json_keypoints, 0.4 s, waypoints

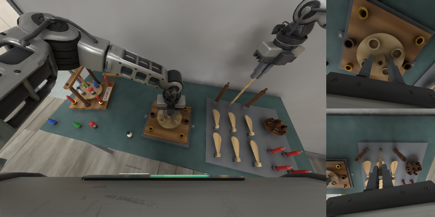R 467 -381 1035, 0 0 -100, 0 -100 0, 9. L 374 -31 875, 0 0 -100, -5 -100 0, 36. Base. Head 0 57. Camera 110 0 1333, 55 0 -84, 0 -100 0
{"right": {"points": [466.9, -380.8, 1154.9, 466.7, -366.5, 1034.8, 466.7, -395.5, 1034.9]}, "left": {"points": [374.5, -31.4, 995.0, 372.8, -58.8, 874.9, 375.7, -3.2, 875.1]}, "base": [0.0, 0.0, 0.000], "head": [0.001, 0.994]}

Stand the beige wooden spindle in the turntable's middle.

{"right": {"points": [467.6, -380.8, 1165.0, 467.6, -371.1, 1044.9, 467.6, -391.1, 1045.0]}, "left": {"points": [374.3, -31.4, 1004.7, 372.8, -58.8, 884.6, 375.8, -3.3, 884.8]}, "base": [-0.2, 0.0, 0.000]}
